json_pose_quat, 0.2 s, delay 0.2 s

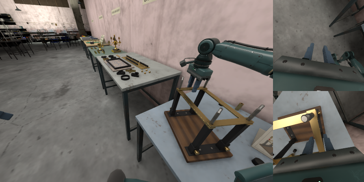R 488 -392 231, 0 0 -100, 100 -8 0, 33. L 406 399 258, 40 -14 -90, -33 -94 0, 31. Base. Head -10 34. Camera 117 -15 502, 82 -14 -56, -17 -98 0
{"right": {"position": [0.488, -0.392, 0.231], "rotation": [0.001, 0.734, 0.680, 0.001], "gripper": 0.033}, "left": {"position": [0.406, 0.399, 0.258], "rotation": [0.036, 0.962, -0.165, 0.215], "gripper": 0.031}, "base": [0.000, 0.000, 0.000], "head": [-0.175, 0.594]}

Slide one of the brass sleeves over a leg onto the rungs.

{"right": {"position": [0.487, -0.393, 0.243], "rotation": [0.001, 0.734, 0.679, 0.002], "gripper": 0.036}, "left": {"position": [0.406, 0.398, 0.258]}, "head": [-0.173, 0.595]}
